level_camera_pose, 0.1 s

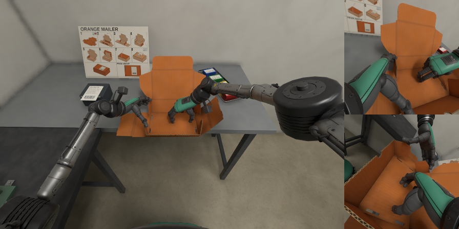R 44 549 469, 0 100 2, -100 0 4, 66, tips 16 4 124, 24 87 124, 6 84 124, -10 41 64, -21 39 59. L -98 494 463, 74 67 -4, 4 -10 -99, 96, tips 15 37 106, 23 -131 106, 3 -131 108, -12 -131 104, -31 -125 83. Base. Head 2 46. Camera 1415, 0 73 68, 100 0 0
R511637367500600502400500504066t500500500i500500500m500500500r500500500l500500500 L475624366574567496504490401096t500500500i500500500m500500500r500500500l500500500 B500500500 E500500

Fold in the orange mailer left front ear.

R512642367501600502400501504064t499504500i499500501m500503501r500500499 L476624362574567495504489401096t501500500i497502501m500501500
